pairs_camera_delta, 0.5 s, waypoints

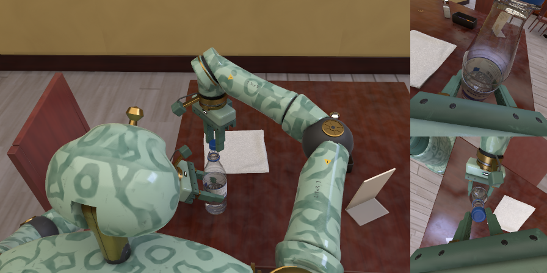R 24 14 1020, 5 76 65, -59 -50 63, 31. L 31 143 1129, 88 26 41, 15 65 -75, 61. Camera 931, -5 -75 -66

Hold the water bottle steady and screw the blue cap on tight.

R: position x=+0 y=+4 z=+3 rotation rx=+0.4 ry=-0.1 rz=+0.1 grip=-4 | L: position x=+0 y=+0 z=+0 rotation rx=+0.1 ry=+0.0 rz=+0.0 grip=-5
